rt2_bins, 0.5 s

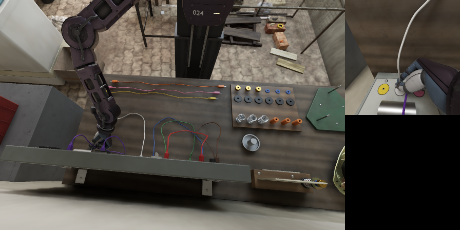R 571 -428 64, 74 -65 -17, 0 26 -97, 0, tips 14 30 105, 15 42 105, 5 36 57, -8 34 52, -17 33 47. Base. Camera 651 -63 739, -36 -6 -93, -9 100 -3

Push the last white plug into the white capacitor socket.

0 130 127 129 128 128 128 255 128 128 128 128 128 128 128 129 126 128 129 125 127 129 127 128 128 128
